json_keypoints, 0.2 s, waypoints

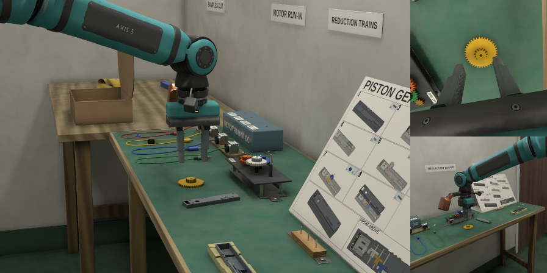R 374 -529 65, 0 0 -100, -7 100 0, 40. Base. Camera -932 -384 439, 96 -13 -24, -13 -99 0
{"arm": {"points": [374.4, -528.7, 185.4, 376.2, -559.0, 65.5, 372.0, -499.1, 65.3]}, "base": [0.0, 0.0, 0.000]}

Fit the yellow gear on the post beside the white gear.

{"arm": {"points": [375.4, -525.9, 169.0, 377.5, -556.0, 49.1, 373.0, -496.1, 49.0]}, "base": [0.1, 0.1, 0.001]}
